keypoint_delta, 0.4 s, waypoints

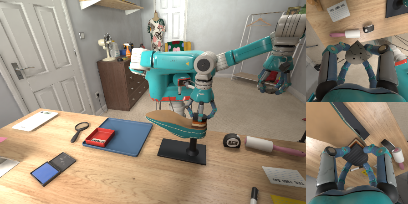R 176 330 503, 0 100 0, 96 0 -29, 47, tips 0 -30 122, 29 0 122, 0 31 122, -28 0 122. L 440 232 522, 0 100 0, -96 0 -27, 49, tips 0 31 123, 31 0 123, 0 -31 123, -28 0 123. Base. Camera 543, -2 46 89, 100 5 0

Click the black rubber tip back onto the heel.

R501500498513500496485500505t500522491i469500485m500468485r530500485 L500500500514500504485500495t500480492i468496484m496532485r529496485 B500500500
